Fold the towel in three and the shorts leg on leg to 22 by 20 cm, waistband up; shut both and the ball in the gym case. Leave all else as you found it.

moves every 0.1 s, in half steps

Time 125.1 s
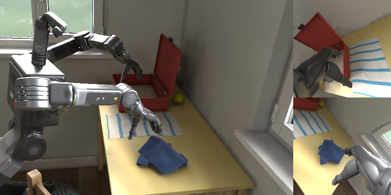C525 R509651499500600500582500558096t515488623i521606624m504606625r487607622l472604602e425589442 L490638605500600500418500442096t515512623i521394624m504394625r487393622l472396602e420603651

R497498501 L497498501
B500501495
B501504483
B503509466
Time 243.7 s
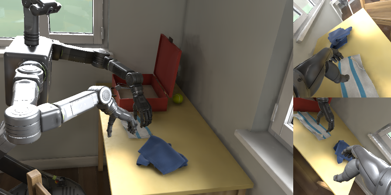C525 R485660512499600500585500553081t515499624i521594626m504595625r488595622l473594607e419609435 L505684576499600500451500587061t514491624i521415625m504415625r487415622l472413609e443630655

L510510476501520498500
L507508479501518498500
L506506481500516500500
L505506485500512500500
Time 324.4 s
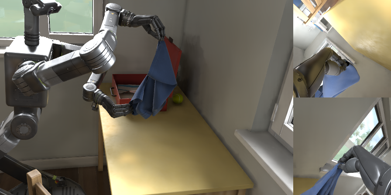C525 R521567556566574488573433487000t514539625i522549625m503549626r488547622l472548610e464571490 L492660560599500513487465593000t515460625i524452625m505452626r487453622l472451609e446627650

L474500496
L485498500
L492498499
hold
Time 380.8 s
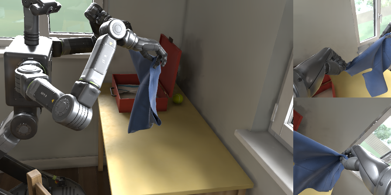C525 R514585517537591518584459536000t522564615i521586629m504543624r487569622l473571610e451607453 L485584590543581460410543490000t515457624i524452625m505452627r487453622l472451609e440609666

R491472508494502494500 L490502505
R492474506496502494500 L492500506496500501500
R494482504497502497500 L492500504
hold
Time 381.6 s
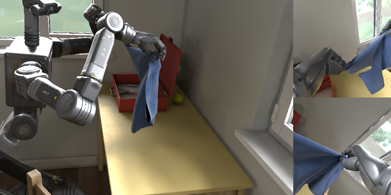C525 R513579518541590513583458536000t522564615i521586629m504543624r487569622l473571610e452604455 L483585591542580458410542489000t515457624i524452625m505452627r487453622l472451609e439610667

hold
hold
hold
hold
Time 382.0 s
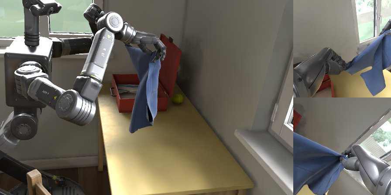C525 R513579518541590513583458536000t522564615i521586629m504543624r487569622l473571610e452604455 L483585591542580458410542489000t515457624i524452625m505452627r487453622l472451609e439610667

hold
hold
hold
hold
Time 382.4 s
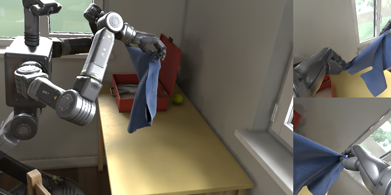C525 R513579518541590513583458536000t522564615i521586629m504543624r487569622l473571610e452604455 L483585591542580458410542489000t515457624i524452625m505452627r487453622l472451609e439610667

hold
hold
hold
hold
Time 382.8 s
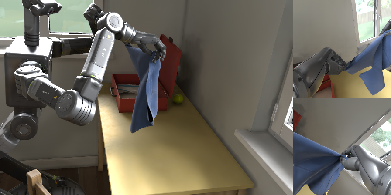C525 R513579518541590513583458536000t522564615i521586629m504543624r487569622l473571610e452604455 L483585591542580458410542489000t515457624i524452625m505452627r487453622l472451609e439610667

hold
hold
hold
hold
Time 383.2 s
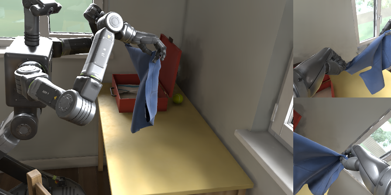C525 R513579518541590513583458536000t522564615i521586629m504543624r487569622l473571610e452604455 L483585591542580458410542489000t515457624i524452625m505452627r487453622l472451609e439610667

hold
hold
hold
hold
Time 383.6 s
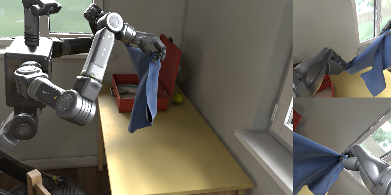C525 R513579518541590513583458536000t522564615i521586629m504543624r487569622l473571610e452604455 L483585591542580458410542489000t515457624i524452625m505452627r487453622l472451609e439610667

hold
hold
hold
hold
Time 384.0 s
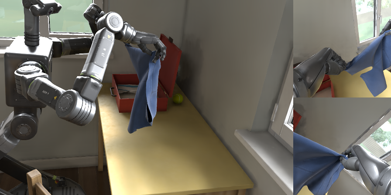C525 R513579518541590513583458536000t522564615i521586629m504543624r487569622l473571610e452604455 L483585591542580458410542489000t515457624i524452625m505452627r487453622l472451609e439610667

hold
hold
hold
hold
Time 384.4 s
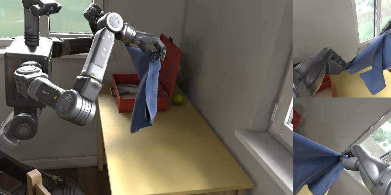C525 R513579518541590513583458536000t522564615i521586629m504543624r487569622l473571610e452604455 L483585591542580458410542489000t515457624i524452625m505452627r487453622l472451609e439610667

hold
hold
hold
hold
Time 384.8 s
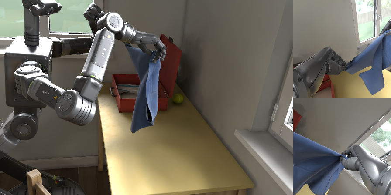C525 R513579518541590513583458536000t522564615i521586629m504543624r487569622l473571610e452604455 L483585591542580458410542489000t515457624i524452625m505452627r487453622l472451609e439610667

hold
hold
hold
hold
